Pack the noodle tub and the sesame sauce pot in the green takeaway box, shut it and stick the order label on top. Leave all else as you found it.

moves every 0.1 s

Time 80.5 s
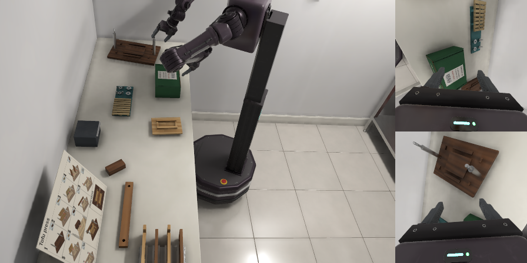C545 R466793734448585507580546539088e551692770 L499790653437577511424436513080e495719572

L502500500
hold
hold
hold
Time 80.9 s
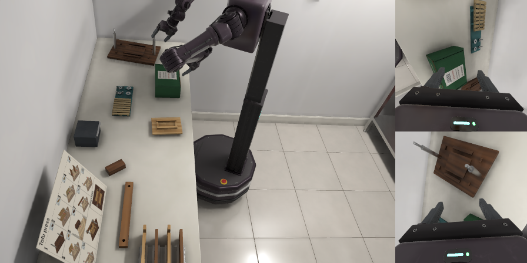C545 R466793734448585507580546539088e551692770 L499790653437577511424436513080e494719572

hold
hold
hold
hold
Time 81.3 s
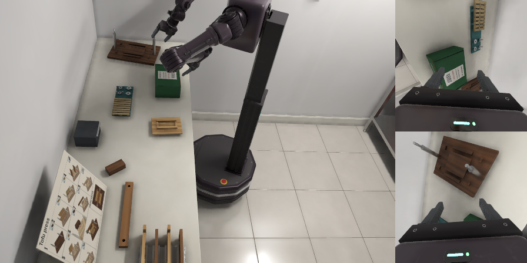C545 R466793734448585507580546539088e551692770 L499790653437577511424436513080e494719572

hold
hold
hold
hold
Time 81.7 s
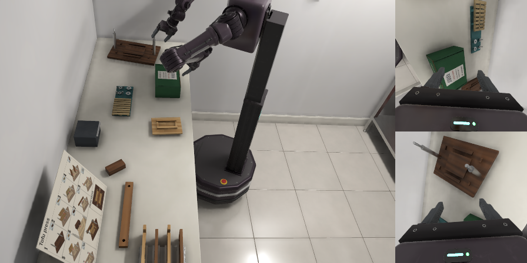C545 R466793734448585507580546539088e551692770 L499790653437577511424436513080e494719572

done
